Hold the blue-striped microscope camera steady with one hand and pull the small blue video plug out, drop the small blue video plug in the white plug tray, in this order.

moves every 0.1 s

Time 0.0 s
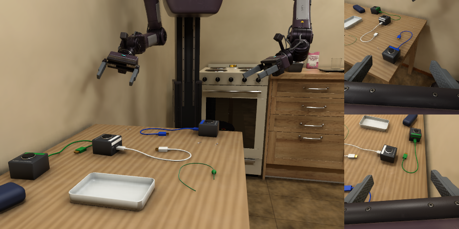C514 R448529497482558420403479507110e480486628 L575528508412542479481508598110e644438576

R499500501 L499499501
Re494501499
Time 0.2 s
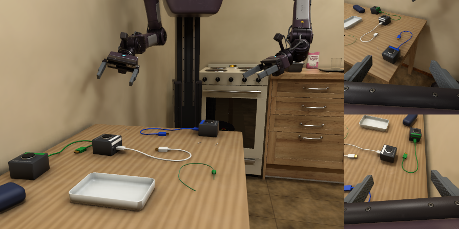C514 R448530497482558420403479507110e480486628 L575528508412542479481508598110e644438576

Re487501501
R499499501
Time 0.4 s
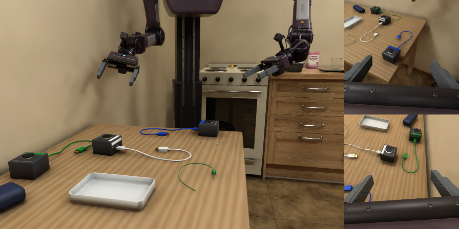C514 R448530497482558420403479507110e478486629 L575528508412542479481508598110e644438576

hold
hold
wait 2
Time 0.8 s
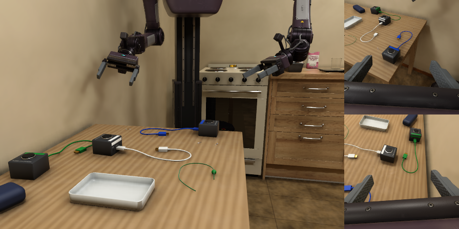C514 R448529497482558420403479507110e477486629 L575528508412542479481508598110e644438576

hold
hold
B502499505
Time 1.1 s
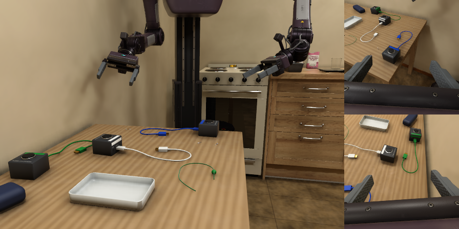C514 R448529497482558420403479507110e477486629 L575528508412542479481508598110e644438576

B506496515
B511492527
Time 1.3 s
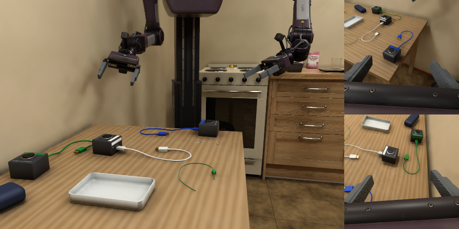C514 R450529495483558420402479505110e477486627 L577528508412542477479508597110e645438577

B516489538
B520487547
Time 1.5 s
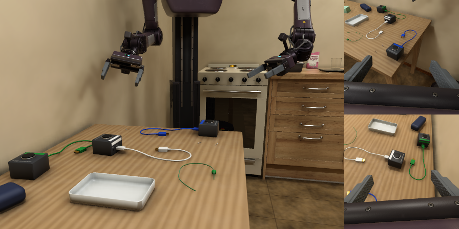C514 R456529487488558419402479500110e475486620 L581528507413542472473508596110e645438580

B524485556
B527483564
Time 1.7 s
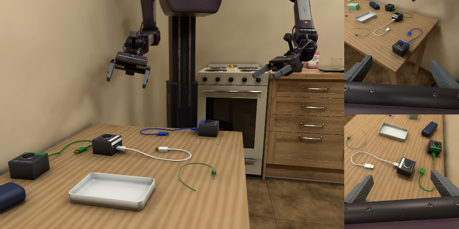C514 R464530476495558419403479491110e473486611 L588528507416542465465508593110e646438585

B529481570
B531480574
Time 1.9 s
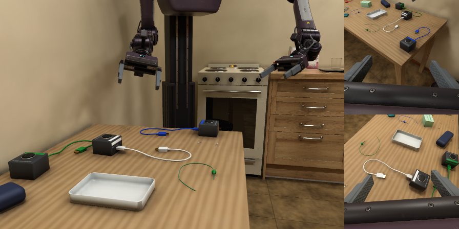C514 R477529464503558418404479481110e471486598 L597528507420542457456508589110e646438591

B532480577
B533480577
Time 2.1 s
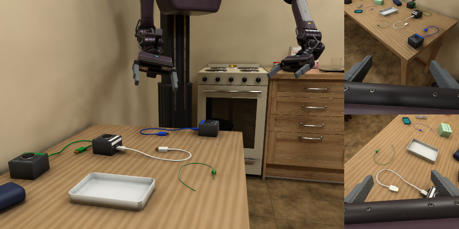C514 R493529452513558419407479470110e471486585 L607528509426542447445508583110e646438598

B532480576
B531481574
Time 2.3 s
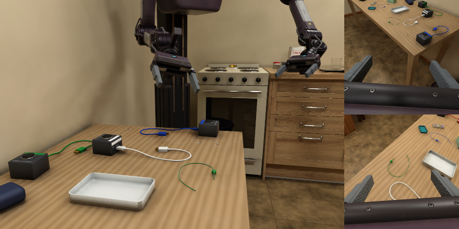C514 R510530441522558421411479459110e472486571 L616528512433542439436508576110e644438605

B529482569
B527483563
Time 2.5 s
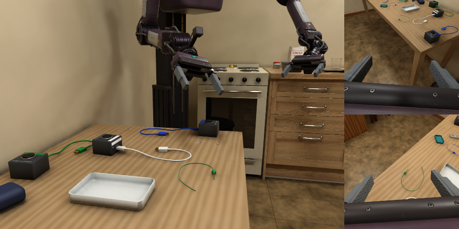C514 R527530434531558424416479450110e475486559 L625528515440542432428508569110e642438611

B523485555
B519488546
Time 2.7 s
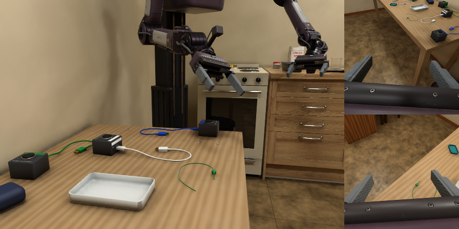C514 R541530429537558427421479443110e478486549 L631528519446542427422508562110e640438616

B514490536
B510493525
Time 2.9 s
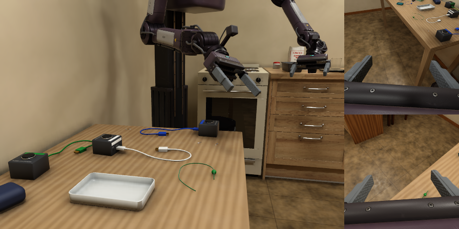C514 R550530426541558430424479438110e481486543 L635528521450542424419508558110e639438619

B506496514
hold
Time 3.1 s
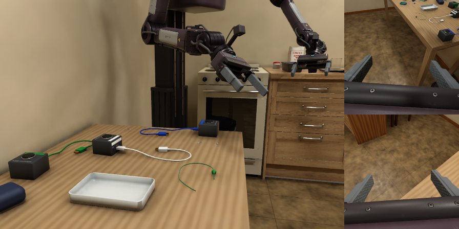C514 R554529426543558431426479436110e482486540 L637528523452542423417508556110e638438620

hold
hold
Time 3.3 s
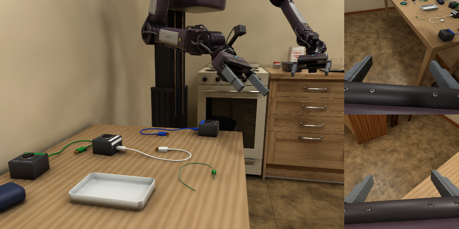C514 R554529426543558431426479436110e482486540 L637528523452542423417508556110e638438620

hold
hold
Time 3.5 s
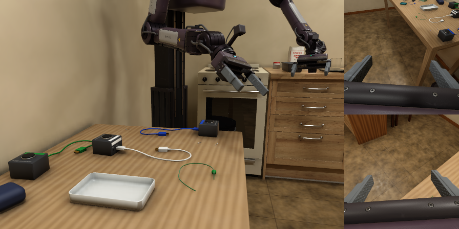C514 R554529426543558431426479436110e482486540 L637528523452542423417508556110e638438620

hold
R500499500
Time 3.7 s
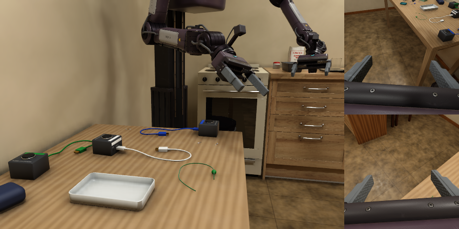C514 R554529426543558431426479436110e482486540 L637528523452542423417508556110e638438620

R502498501499498501500
R506496502497495503500
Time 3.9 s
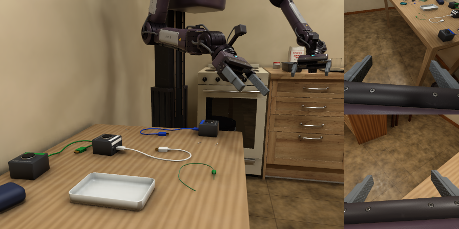C514 R555529426543558431427478436110e482486540 L637528523452542423417508556110e638438620

R511495502495493506500
R515494503494491507500
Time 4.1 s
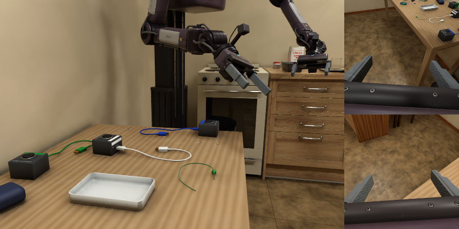C514 R557528426544557431431472433110e482487539 L637528523452542423417508556110e638438620

R519493505493488509500e494503486
R522492508491486511500e491503483
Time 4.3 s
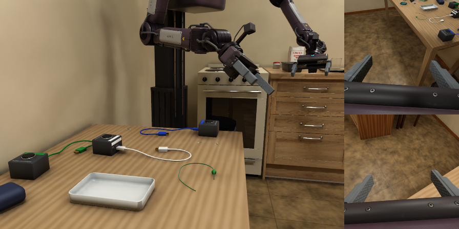C514 R562527427547557432440464429110e480487536 L637528523452542423417508556110e638438620

R524491510489484513500e492502482
R525491514488482515500e492502480
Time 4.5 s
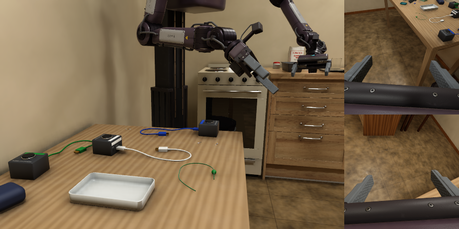C514 R568525430549556433453453426110e478487532 L637528523452542423417508556110e638438620

R526493517487480516500e491501478
R526495521485478518500e491501476
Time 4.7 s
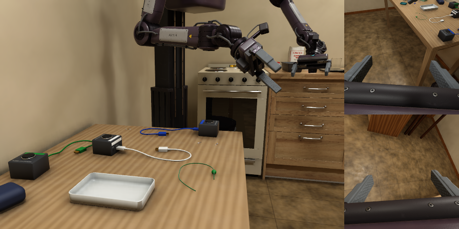C514 R574523433552556435471441425110e476488528 L637528523452542423417508556110e638438620

R525497525483476520500e490500474
R522499528482475521500e490499472
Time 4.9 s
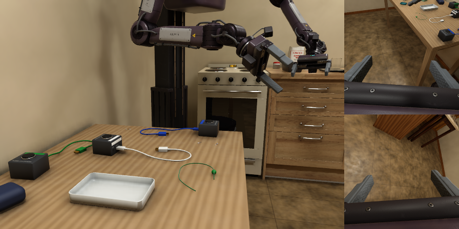C514 R580523439555556438494428431110e474488522 L637528523452542423417508556110e638438620

R518503532481473522500e489497471
R513507535480472524500e489495470
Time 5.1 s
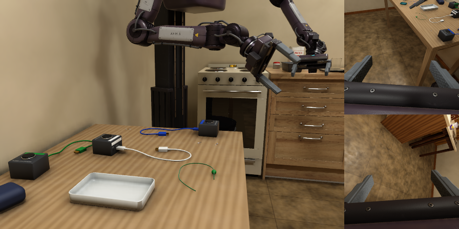C514 R584523445558557441520420443110e471487516 L637528523452542423417508556110e638438620

R507511537479471525500e490493468
R501514539478469526500e489491467
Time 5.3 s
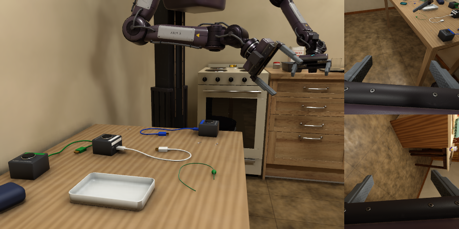C514 R586526454559559445546419463110e468485509 L637528523452542423417508556110e638438620

R495518541476468526500e490490466
R490519541476468524500e491488466
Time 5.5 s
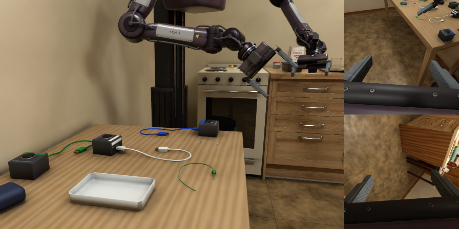C514 R585529463560561448568427491110e465483502 L637528523452542423417508556110e638438620

R486520540476468521500e492486467
R483518537477470517500e493485468
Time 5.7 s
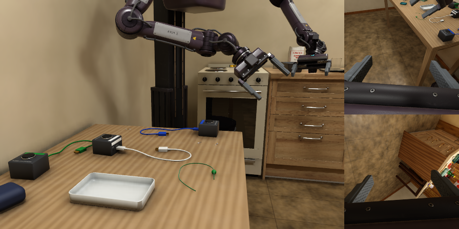C514 R583534471562562452577440522110e463480495 L637528523452542423417508556110e638438620

R479518534478471514500e494484470
R475516532480472511500e495483471
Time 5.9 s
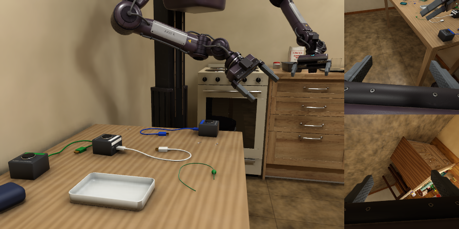C514 R578538479565562456575455548110e462476488 L637528523452542423417508556110e638438620

R471515529481474509500e496482472
R467514525482476508500e497481475
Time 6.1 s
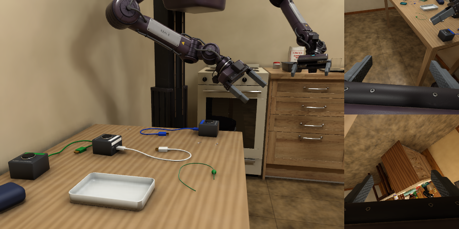C514 R572541486569560460566469568110e460472482 L637528523452542423417508556110e638438620

R462513520482477507500e496480477
R458512516483477507500e496479478
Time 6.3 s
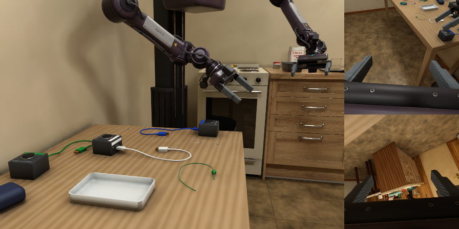C514 R564544490573559465554483582110e459467477 L637528523452542423417508556110e638438620

R455510512483479507500e496480480
R453508508484481507500e496480482
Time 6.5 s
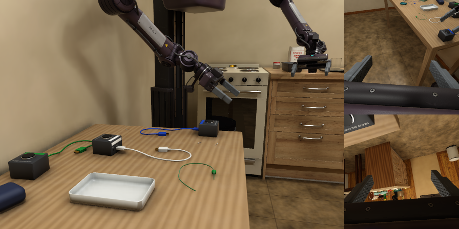C514 R554547493575559469540497591110e458463472 L637528523452542423417508556110e638438620

R452506505485482507500e496479484
R453504503486484506500e496479486
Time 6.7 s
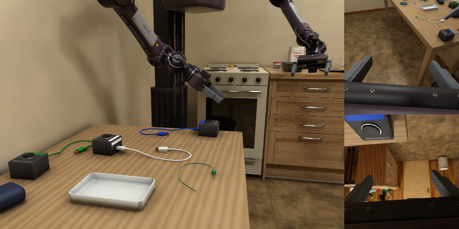C514 R544548494575560473527510596110e457458469 L637528523452542423417508556110e638438620

R455502501487485506500e496481488
R458499500489486505500e497482489
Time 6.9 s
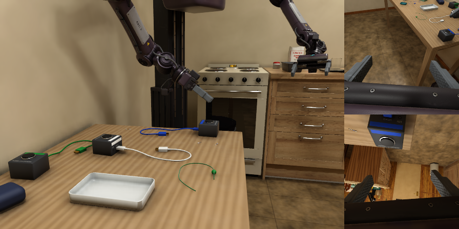C514 R534548494575561476515520597110e456454466 L637528522452542423417508556110e638438620

R461497499490488505500e497483491
R465497498491490505500e496485494
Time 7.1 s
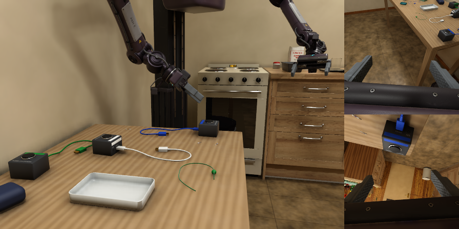C514 R525548494575562478505528596110e455450464 L637528522452542423417508556110e638438620

R469496498492491504500e496486495
R473496499493493503500e497489496
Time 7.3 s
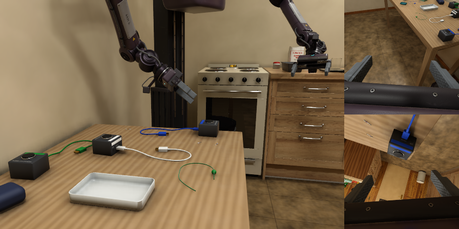C514 R518547494575563480497534594110e454447463 L637528522452542423417508556110e638438620

R479496499495494502500e498491497
R484497500496496502500e499493497
